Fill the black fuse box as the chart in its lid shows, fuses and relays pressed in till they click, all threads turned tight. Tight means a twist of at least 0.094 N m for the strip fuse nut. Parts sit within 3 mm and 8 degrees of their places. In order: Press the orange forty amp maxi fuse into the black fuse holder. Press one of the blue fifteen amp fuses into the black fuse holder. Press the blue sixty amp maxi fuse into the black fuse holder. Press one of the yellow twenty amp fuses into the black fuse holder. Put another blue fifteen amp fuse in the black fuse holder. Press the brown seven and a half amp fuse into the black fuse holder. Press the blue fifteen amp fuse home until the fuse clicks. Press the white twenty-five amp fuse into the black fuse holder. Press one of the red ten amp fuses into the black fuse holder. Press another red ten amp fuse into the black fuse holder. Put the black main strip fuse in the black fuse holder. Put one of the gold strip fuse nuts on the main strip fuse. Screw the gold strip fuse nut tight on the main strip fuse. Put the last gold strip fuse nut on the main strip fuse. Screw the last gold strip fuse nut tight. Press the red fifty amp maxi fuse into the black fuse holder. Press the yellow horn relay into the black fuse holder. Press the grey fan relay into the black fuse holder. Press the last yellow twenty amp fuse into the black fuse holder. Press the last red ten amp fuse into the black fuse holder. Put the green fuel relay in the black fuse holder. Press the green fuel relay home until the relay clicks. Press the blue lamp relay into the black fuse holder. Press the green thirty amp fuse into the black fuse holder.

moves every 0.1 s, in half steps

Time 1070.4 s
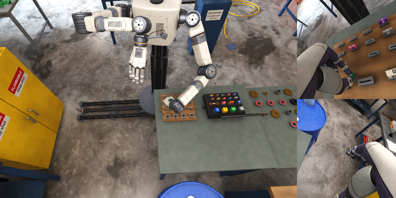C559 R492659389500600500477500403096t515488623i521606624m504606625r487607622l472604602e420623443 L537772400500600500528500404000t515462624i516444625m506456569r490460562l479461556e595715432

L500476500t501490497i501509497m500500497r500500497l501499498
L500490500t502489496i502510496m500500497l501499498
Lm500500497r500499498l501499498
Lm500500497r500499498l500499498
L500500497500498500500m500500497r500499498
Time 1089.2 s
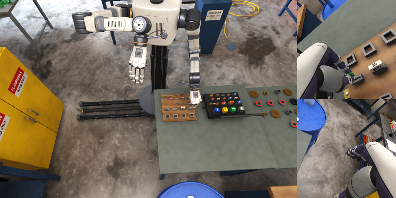C559 R492659389500600500477500403096t515488623i521606624m504606625r487607622l472604602e420623443 L574768397501600495492505600000t515460624i516445626m507457567r490460559l479460554e591736503

L503466500
L516448506500502500500m500500497r500499498l500499498
L532440511500504500500
L557456519m500499498r500499499
L576476524500502500500
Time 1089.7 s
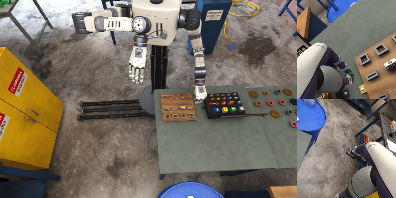C559 R492659389500600500477500403096t515488623i521606624m504606625r487607622l472604602e420623443 L583756400501600495494505600000t515460624i516445626m507456563r490458557l478459551e598734503

L583492528500502500500
L586498528500504500500r499499499
L588500529
L586500528498502499500
L585502526
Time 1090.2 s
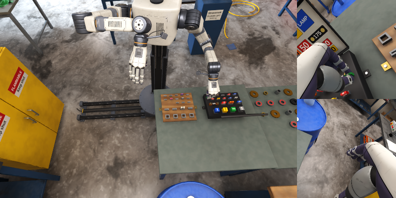C559 R492659389500600500477500403096t515488623i521606624m504606625r487607622l472604602e420623443 L606755408501600494496506600000t515460624i516445626m507455563r490458556l478458551e611724514

L588502529500502500500
L585500529499502502500
L586500528498502499500
L586500528498502499500
L582502527500502500500
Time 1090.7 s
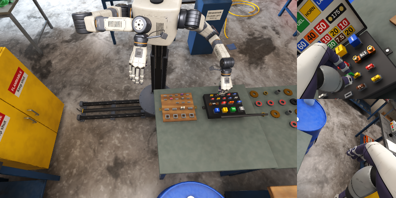C559 R492659389500600500477500403096t515488623i521606624m504606625r487607622l472604602e420623443 L627755415500600493498507600000t515460624i516445626m507455563r490458556l478458551e620712524

L569520524500502500500
L553536518
L529542509500502500500e494506501
L509538502
L500524500
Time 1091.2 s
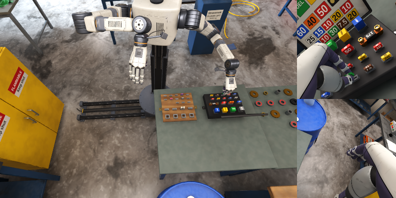C559 R492659389500600500477500403096t515488623i521606624m504606625r487607622l472604602e420623443 L638764419500600493500507600000t515460624i516445626m507455563r490458556l478458551e621710525

hold
hold
hold
L500506500
L502512501
L502516501
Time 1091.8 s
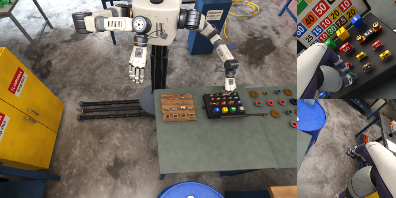C559 R492659389500600500477500403096t515488623i521606624m504606625r487607622l472604602e420623443 L638765419500600493500507600000t515460624i516445626m507455563r490458556l478458551e621710525

L499514502
hold
L500508503
hold
hold
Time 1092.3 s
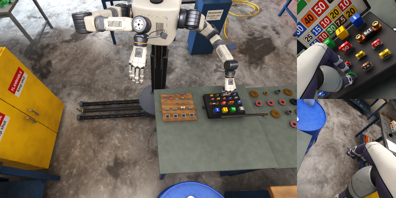C559 R492659389500600500477500403096t515488623i521606624m504606625r487607622l472604602e420623443 L638766419500600493500507600000t515459624i516445626m507455563r490458556l478458551e620711525

L505510504t502483494i503518493
L509512505t503482493i504519492
hold
Lt502483493
L497510503
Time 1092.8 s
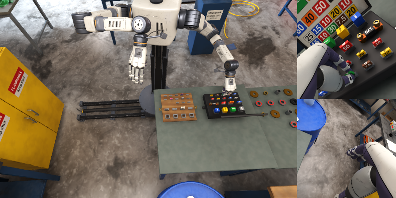C559 R492659389500600500477500403096t515488623i521606624m504606625r487607622l472604602e420623443 L639766419500600493500507600000t517459624i519444626m507455563r490458556l478458551e621710525

L490510502
hold
L492510504
hold
hold
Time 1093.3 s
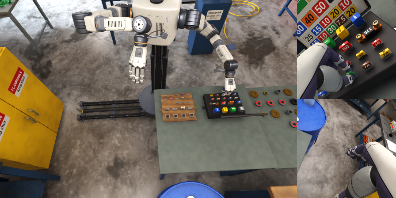C559 R492658389500600500477500403096t515488623i521606624m504606625r487607622l472604602e420623443 L639766419501600492500508600000t516459624i519444626m507455563r490458556l478458551e620711525

L500502503t501487495i500516493
L503492503t500496498i499505498
L506484502t500501500i500499500
L507478501t500503500i501497500
L506484499t500504500i501495500
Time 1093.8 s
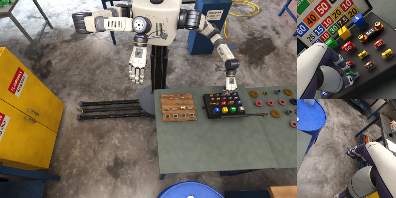C559 R492659389500600500477500403096t515488623i521606624m504606625r487607622l472604602e420623443 L640764420500600493500507600000t516461624i519442626m507455563r490458556l478458551e621709526

Lt500512500i499490499m500501505r500500503l500501502
Lt499510500i497493499m500501506r500501504l500502505
Li497496500m499500507r500500505l500501504
Li498500500m499500506r500500504
Li499501500m500500502r500500503l501500502
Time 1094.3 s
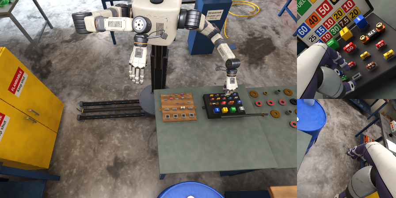C559 R492659389500600500477500403096t515488623i521606624m504606625r487607622l472604602e420623443 L640763419500600493500507600011t515471624i516434626m506456571r490458561l478460556e622709526

Lm500500502
Lm500500502r500500502
Ll500500502
L500496500m500500502
L500480500r500501501
